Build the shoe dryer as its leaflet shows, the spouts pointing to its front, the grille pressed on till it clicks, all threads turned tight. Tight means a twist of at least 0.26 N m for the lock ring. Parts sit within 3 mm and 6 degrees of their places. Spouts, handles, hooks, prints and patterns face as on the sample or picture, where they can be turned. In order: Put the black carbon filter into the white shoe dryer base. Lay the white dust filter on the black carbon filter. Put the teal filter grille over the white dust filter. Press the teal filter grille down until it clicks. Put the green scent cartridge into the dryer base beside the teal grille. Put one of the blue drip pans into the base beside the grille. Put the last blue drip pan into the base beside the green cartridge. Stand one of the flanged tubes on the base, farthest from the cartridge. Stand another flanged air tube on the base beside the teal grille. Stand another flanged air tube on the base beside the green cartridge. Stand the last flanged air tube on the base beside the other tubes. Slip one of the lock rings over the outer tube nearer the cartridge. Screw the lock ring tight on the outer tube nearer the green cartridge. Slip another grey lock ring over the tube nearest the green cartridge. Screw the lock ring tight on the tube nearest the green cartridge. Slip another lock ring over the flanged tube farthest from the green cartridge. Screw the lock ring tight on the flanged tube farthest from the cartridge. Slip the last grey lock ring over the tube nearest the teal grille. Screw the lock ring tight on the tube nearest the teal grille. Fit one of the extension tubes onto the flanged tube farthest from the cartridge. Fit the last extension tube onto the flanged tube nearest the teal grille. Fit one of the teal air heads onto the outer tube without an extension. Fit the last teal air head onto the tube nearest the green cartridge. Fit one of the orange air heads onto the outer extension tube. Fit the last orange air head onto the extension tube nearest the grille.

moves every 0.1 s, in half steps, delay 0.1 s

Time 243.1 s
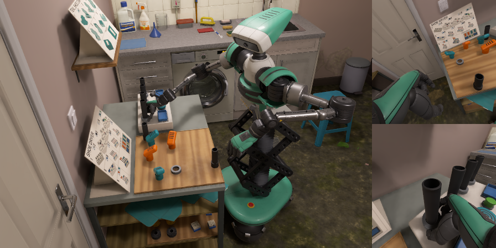C536 R422760632455583467442501581031t510516624i516579626m506545563r490543556l478542551e507720698 L541721502494598519596500528029t515484625i515423626m507456574r490459566l479461559e649682517

Rt501499500i500501500
R500494500t501498500i500502500
R500476500t502491500i499508499m500499504r500500503l500498503
R507460500t503496500i500504499m500499506r500499503l500499503
R542462499t503493501i500507500m500500506r500498507l501498506
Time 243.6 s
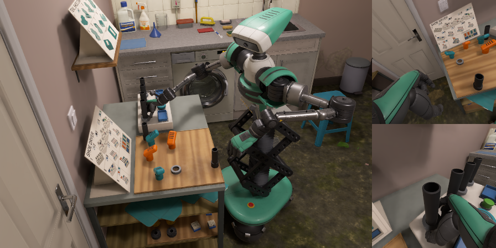C536 R422757632454583467442501582040t512510624i515585625m506544565r490542557l478541552e507720698 L541721502494598519596500528029t515484625i515423626m507456574r490459566l479461559e649682517

R579474496500498500500t502495500i500504500m500500506r500499504l500499503e513498535
R601484485501488502500t501496500m500499505r500500504l500500503e518502541
R604486473502480503500r500500502l500500502e519502536
R602490457501474502500r500500502e514506519
R594490443501472502500m500500501r500500502e507508502
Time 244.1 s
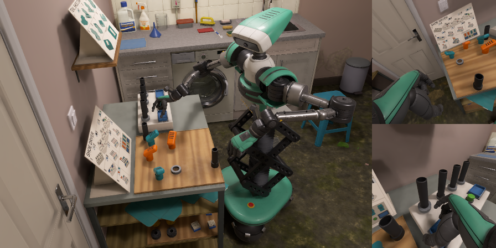C536 R446750627457582463433499574047t515504624i515590625m506543574r490541564l478540558e510720706 L541721502494598519596500528029t515484625i515423626m507456574r490459566l479461559e649682517

R585494427501472502500l501500501e497512482
R574492415500472503500e491514464
R563490406500472503500r500499501e488514450
R552494402501472502500l500499501e486514441
R540496396500474500500e486510433
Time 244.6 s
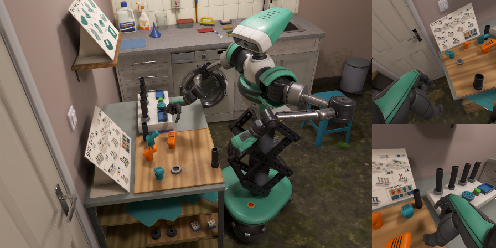C536 R463748607464581454418497558047t515504624i515590625m506543574r490541566l479540559e509722700 L541721502494598519596500528029t515484625i515423626m507456574r490459566l479461559e649682517

R532498392498474501500e485508429
R525500389498472501500e488504427
R519504391498472501500e491502427
R511506390497474500500e495498426
R506510391497474500500e497498425
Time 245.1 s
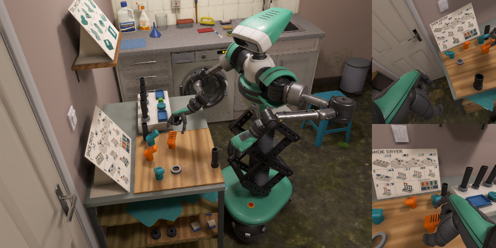C536 R471749579476581447407496537047t515504624i515590625m506543574r490540566l478539560e506724682 L541721502494598519596500528029t515484625i515423626m507456574r490459566l479461559e649682517

R502514389497474500500e501496424
R500520388499474498500e504494425
R494524390499474498500e509490424
R492532394499476498500e514490425
R490542403497476500500e519492429
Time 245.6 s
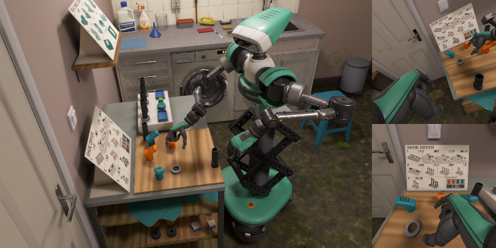C536 R471754550490581442401498515047t515504624i515590625m506543574r490540566l478539560e506723662 L541721502494598519596500528029t515484625i515423626m507456574r490459566l479461559e649682517

R490550413496478498500e516486434
R492560442498482497500e506478454
R493558470499488498500e500478473
R492536493e498488491
R496514501e499496498
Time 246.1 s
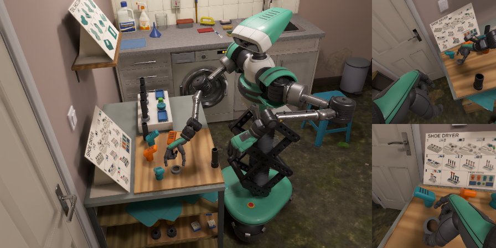C536 R470767534500580441400499499047t515504624i515590625m506543574r490540566l478539560e509718647 L541721502494598519596500528029t515484625i515423626m507456574r490459566l479461559e649682517

hold
hold
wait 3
R499500498
hold
hold
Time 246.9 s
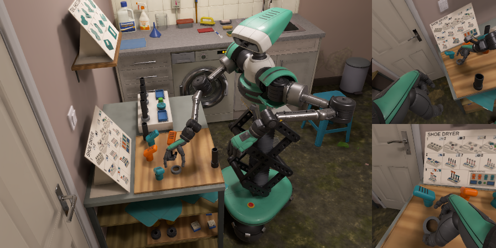C536 R469768534500580440400499499047t515504624i515590625m506543574r490540566l478539560e509718646 L541721502494598519596500528029t515484625i515423626m507456574r490459566l479461559e649682517

hold
R506514505499498498500
R510528507499496498500t500504500i499496500
R508534507t500506500i499494500
R502528503i500494500
R501518502t500505500i500494500
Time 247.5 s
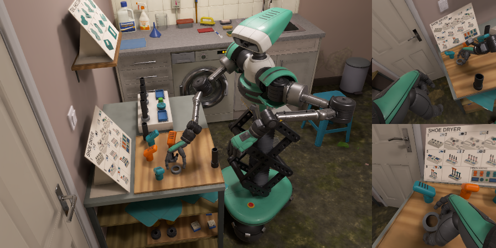C536 R471772535501580440400500498042t515507624i515586625m506543574r490540566l478539560e510720647 L541721502494598519596500528029t515484625i515423626m507456574r490459566l479461559e649682517

Rt500505500i500495500
Ri500495500
Rt500504500i500495500
Rt500504500i500499500
Rt500503500i501497500m500500499r500500499
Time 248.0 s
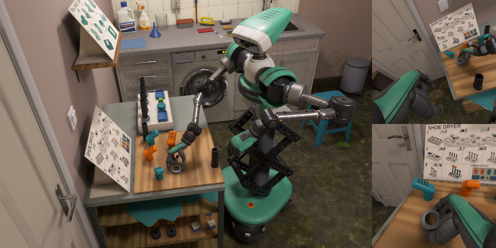C536 R471775535502580440400500498034t515512624i515579625m506543574r490540566l478539560e510721647 L541721502494598519596500528029t515484625i515423626m507456574r490459566l479461559e649682517

Rt500504500i501496500m500500497r500500497l501501498
Ri501495500
Rt500505500i500495500m500500497r500500497l501500497
Rm500500497r500501498l500500498
Rr500501498l500500498
hold
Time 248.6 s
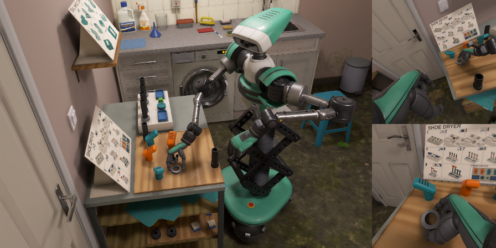C536 R471775535502580440400500498033t516513624i515578626m506544569r490541562l479539556e510721647 L541721502494598519596500528029t515484625i515423626m507456574r490459566l479461559e649682517

R501490502
R502470506498502501500
R503452525498506501500e478486531
R504446556500510500500
R503446585500512500500
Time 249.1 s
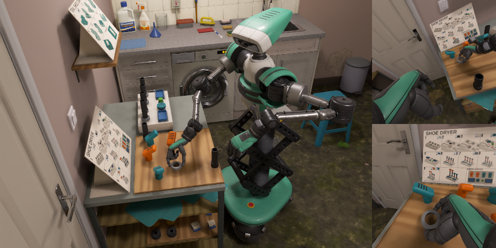C536 R471768538499580439400499500033t515513624i515578626m506543569r490541561l479540555e508720650 L541721502494598519596500528029t515484625i515423626m507456574r490459566l479461559e649682517

R500448602499514498500e472494593
R495450608499516498500e476488595
R489452610500516500500e482486593
R485456608502516499500e489484593
R480456607502514499500e495482591
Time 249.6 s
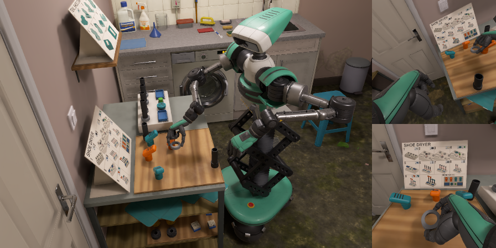C536 R470755564491579440401500514033t515513624i515578626m506543569r490541561l479540555e502717673 L541721502494598519596500528029t515484625i515423626m507456574r490459566l479461559e649682517

R475456608500514500500e499478590
R472458607500516500500e504476589
R468458605500516500500e510474584
R463456605502516499500e513472582
R460458604502516499500e519470580
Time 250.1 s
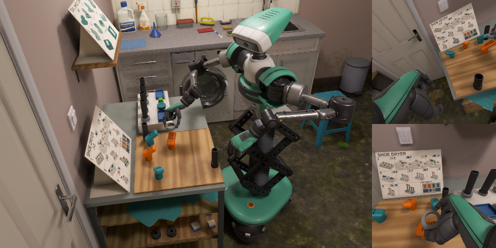C536 R463744591483579441404500527033t515513624i515578626m506543569r490541561l479540555e502712696 L541721502494598519596500528029t515484625i515423626m507456574r490459566l479461559e649682517

R459460602500516500500e521468576
R455458600500516500500e526466573
R451462598500516500500e527468564
R447458596500514500500e528466559
R446462595500514500500e528470551
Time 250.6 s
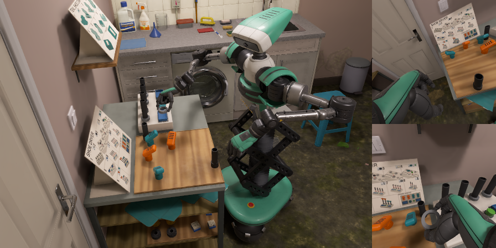C536 R451734618475579444409500541032t515513624i515578626m506543569r490541561l479540555e508704715 L541721502494598519596500528029t515484625i515423626m507456574r490459566l479461559e649682517

R442462593500516500500e526472543
R438464591502516499500e523474535
R431466588502516499500e518480524
R429468585500516500500e514482519
R427472579500516500500
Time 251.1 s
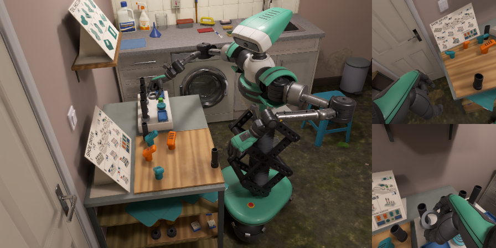C536 R435725641469580449415501553032t515513624i515578626m506543569r490541561l479540555e515697726 L541721502494598519596500528029t515484625i515423626m507456574r490459566l479461559e649682517

R426480572500516500500
R436494557501512502500
R455514536501508502500
R476526518500506500500
hold
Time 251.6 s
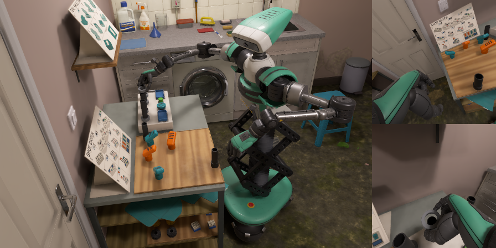C536 R419724656464580452421500561032t515513624i515578626m506543569r490541561l479540555e515695726 L541721502494598519596500528029t515484625i515423626m507456574r490459566l479461559e649682517

R498504501
hold
hold
R501502502
R500506503
R498510504
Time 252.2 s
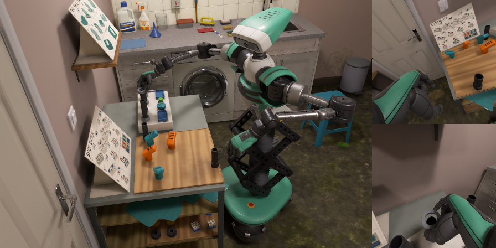C536 R419725657463580452421500562032t515513624i515578626m506543569r490541561l479540555e515696726 L541721502494598519596500528029t515484625i515423626m507456574r490459566l479461559e649682517

R498508501
R500504500
R500504500
R500508500
R500512500
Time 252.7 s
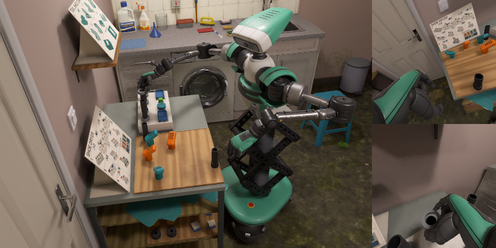C536 R418728657463580452421500562032t515513624i515578626m506543569r490541561l479540555e515697726 L541721502494598519596500528029t515484625i515423626m507456574r490459566l479461559e649682517

R500512500
R500512500
R500510500
R500512500
R500510500
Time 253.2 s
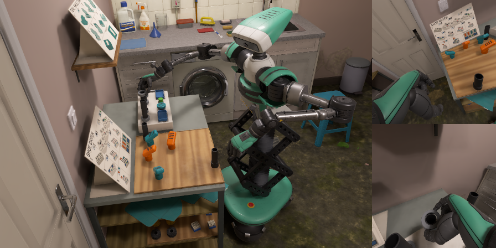C536 R418731657463580452421500562032t515513624i515578626m506543569r490541561l479540555e515698726 L541721502494598519596500528029t515484625i515423626m507456574r490459566l479461559e649682517

R500506500
hold
hold
R502520499
R502542499
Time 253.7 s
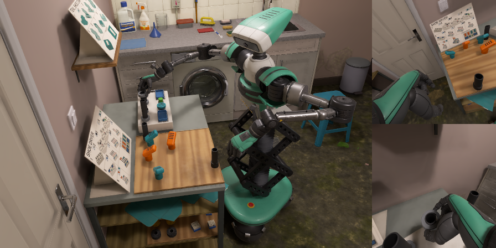C536 R418732657463580452421500562032t515513624i515578626m506543569r490541561l479540555e515698726 L541721502494598519596500528029t515484625i515423626m507456574r490459566l479461559e649682517

R500562500e502512499
R500572500e500514497
R500576500
R500574500
R500562500
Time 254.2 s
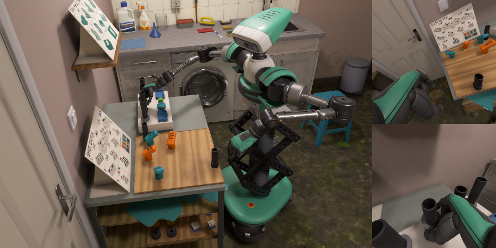C536 R418749657463580452421501562032t515513624i515578626m506543569r490541561l479540555e516702725 L541721502494598519596500528029t515484625i515423626m507456574r490459566l479461559e649682517

R501548502
R500532500
R500520500498502501500
R502510499500516500500
R503502498500530500500
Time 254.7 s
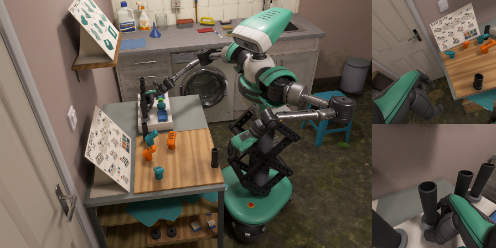C536 R418759657462579452422500563033t515512625i515578626m506543569r490541561l479540555e516706724 L541721502494598519596500528029t515484625i515423626m507456574r490459566l479461559e649682517

R503502498500538500500
R503502498499540498500e478512467
R503502498499540498500
R502502496502538499500
R502502499502526499500
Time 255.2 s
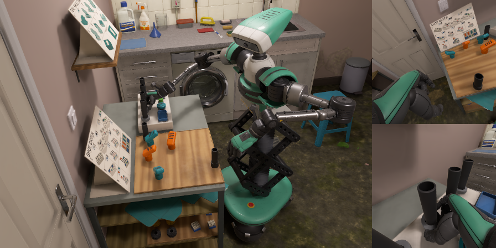C536 R419759656448579468449501586033t515513625i515578626m506543569r490541561l479540555e511710715 L541721502494598519596500528029t515484625i515423626m507456574r490459566l479461559e649682517

R500502500
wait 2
Rt500502500i500498500
R500500500t500501500i500500501
R500498500t500499500i500501500
R500496500500498500500t500498500i500502500
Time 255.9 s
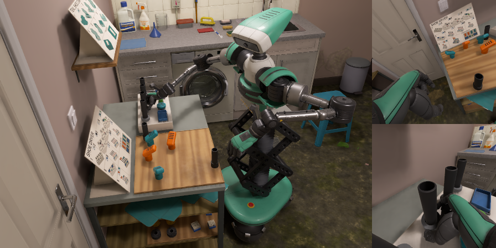C536 R419759656447580471453501588034t515512625i515579626m506543569r490541561l479540555e510711713 L541721502494598519596500528029t515484625i515423626m507456574r490459566l479461559e649682517

R500490500499486498500t500497500i500502499
R501484502498470497500t500497500i500503500
R501480502498462497500t500496500i500506500m500500502r500500502l500500502
R503480500498460497500t500498500m500500504
R503484500498460497500m500500504r500499503
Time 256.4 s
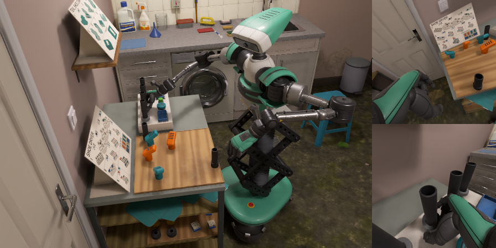C536 R419756656456580460436503577041t515508625i515584626m506543570r490541562l479539556e512708719 L541721502494598519596500528029t515484625i515423626m507456574r490459566l479461559e649682517

R503488500498460497500m500500503r500500502l500500502
R502494499496460495500r500500502e513476525
R502496499498464497500r500500502
R502504499499476498500l500500501
R504516499
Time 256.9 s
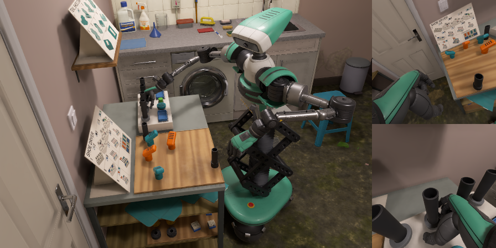C536 R421754655474580447415506552042t515507625i515586626m506543574r490540566l478539559e516703726 L541721502494598519596500528029t515484625i515423626m507456574r490459566l479461559e649682517

R503514498
R502508499
hold
Ri499499499
R503506500500502497500
R512504509500508497500
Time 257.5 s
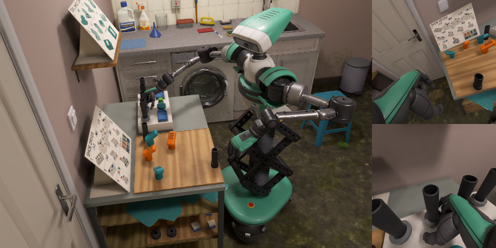C536 R421755655475580446414506550043t515507625i516587625m506543574r490540566l478539559e517703726 L541721502494598519596500528029t515484625i515423626m507456574r490459566l479461559e649682517

R523504515499516498500
R535504514499520498500i498498500
R541504505499522498500
R540506490500522497500i498497501
R536506478500520497500
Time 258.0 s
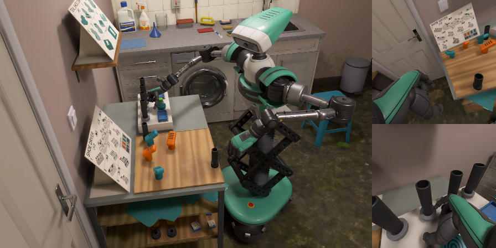C536 R428755657467580450421506561043t515507625i515588625m506543574r490540566l478539559e519703728 L541721502494598519596500528029t515484625i515423626m507456574r490459566l479461559e649682517

R528504464499520498500i499495501
R521506455499520498500i500492500
R508506447499520498500i501490501
R497506445498516497500i502489501e465520449
R492500462498510497500i503492501
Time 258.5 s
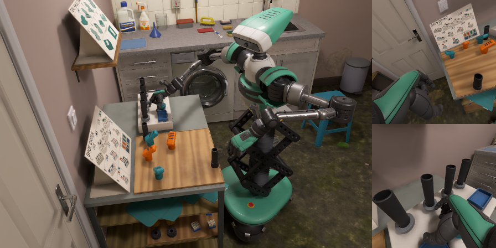C536 R433755649458580457434506575042t515507625i513585625m506543574r490540566l478539559e516708723 L541721502494598519596500528029t515484625i515423626m507456574r490459566l479461559e649682517

R496490488499502498500i501497500
R505486531499488498500i501503500
R506492565500474500500i500505500
R482498573500468500500i500505500
R453498554500466500500
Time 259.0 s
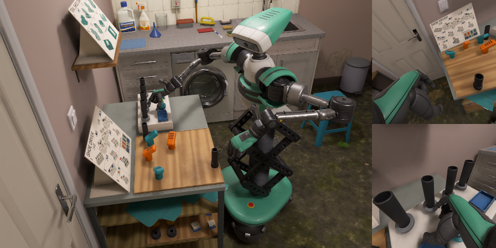C536 R432754653463581454428507569041t515507625i515585626m506543574r490540566l478539559e517706725 L541721502494598519596500528029t515484625i515423626m507456574r490459566l479461559e649682517

R439498518500468500500
R442500488500470500500
R466508481500480500500
R491514492500494500500
R514512505498508501500
